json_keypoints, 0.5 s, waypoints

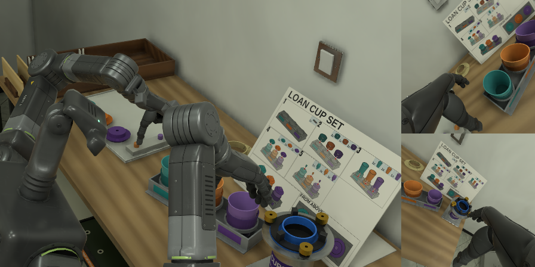R 395 -312 1123, 0 0 -100, 100 0 0, 96, tips 15 -12 123, 21 106 124, 4 106 125, -13 107 122, -28 104 102. L 492 158 971, 0 0 -100, -100 10 0, 92, tips 15 7 124, 24 -100 125, 6 -100 126, -10 -41 64, -21 -39 59. Base. Camera -106 -975 1759, 46 72 -51, 86 -50 8
{"right": {"points": [395.7, -312.7, 1242.8, 337.4, -312.4, 1122.9, 453.4, -312.4, 1122.7], "thumb": [14.9, -12.0, 123.1], "index": [21.1, 105.6, 124.2], "middle": [3.9, 106.3, 125.3], "ring": [-12.6, 106.7, 121.6], "little": [-28.2, 104.3, 102.2]}, "left": {"points": [492.0, 158.3, 1091.4, 436.6, 163.5, 971.4, 547.7, 152.8, 971.5], "thumb": [14.9, 6.7, 124.1], "index": [24.1, -100.0, 125.2], "middle": [6.2, -99.7, 125.7], "ring": [-10.1, -40.7, 64.2], "little": [-21.4, -38.8, 58.5]}, "base": [0.0, 0.0, 0.000]}

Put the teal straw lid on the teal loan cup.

{"right": {"points": [395.6, -311.4, 1243.1, 337.3, -311.4, 1123.2, 453.3, -311.4, 1123.0]}, "left": {"points": [466.8, 351.9, 1074.8, 411.3, 357.4, 954.8, 522.2, 346.7, 954.8], "thumb": [15.0, 6.6, 124.2], "index": [24.0, -99.3, 124.8], "middle": [6.1, -99.9, 125.7], "ring": [-10.1, -40.7, 65.0], "little": [-20.8, -38.9, 59.3]}, "base": [-0.1, 0.1, 0.000]}
